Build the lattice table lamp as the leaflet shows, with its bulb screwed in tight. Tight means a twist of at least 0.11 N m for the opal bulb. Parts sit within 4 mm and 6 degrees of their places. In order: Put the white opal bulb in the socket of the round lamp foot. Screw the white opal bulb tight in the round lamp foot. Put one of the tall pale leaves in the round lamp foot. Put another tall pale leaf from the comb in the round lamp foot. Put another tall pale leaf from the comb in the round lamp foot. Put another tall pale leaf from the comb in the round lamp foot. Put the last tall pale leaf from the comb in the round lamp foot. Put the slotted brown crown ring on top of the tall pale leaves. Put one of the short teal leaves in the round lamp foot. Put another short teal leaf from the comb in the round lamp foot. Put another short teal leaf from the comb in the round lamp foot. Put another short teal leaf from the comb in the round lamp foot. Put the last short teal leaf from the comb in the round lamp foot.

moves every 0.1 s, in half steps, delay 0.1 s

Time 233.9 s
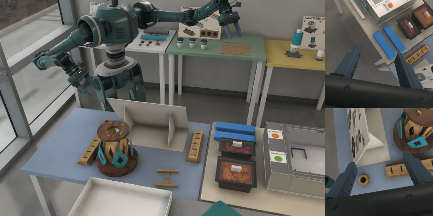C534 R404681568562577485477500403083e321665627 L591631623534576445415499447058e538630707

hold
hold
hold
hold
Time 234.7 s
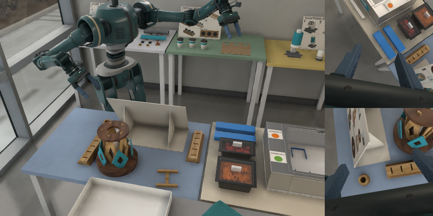C534 R404681568562577485477500403110e321665627 L591631623534576445415499447058e538630707

hold
hold
hold
hold
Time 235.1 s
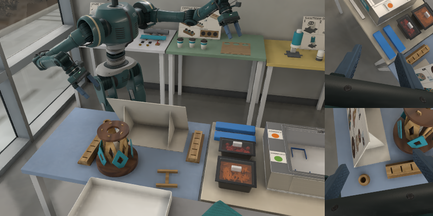C534 R404681568562577485477500403110e321665627 L591631623534576445415499447058e538630707

done
